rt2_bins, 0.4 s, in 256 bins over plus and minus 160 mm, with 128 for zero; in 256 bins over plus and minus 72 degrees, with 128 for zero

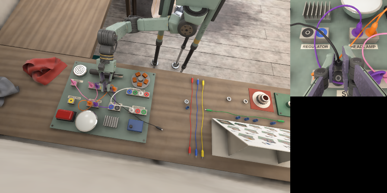R 648 -406 77, 71 -2 -70, -3 -100 0, 11. Base. Camera 932 -192 772, -35 -1 -94, -12 99 4

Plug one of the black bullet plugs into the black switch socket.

0 115 129 127 127 128 128 244 128 128 128
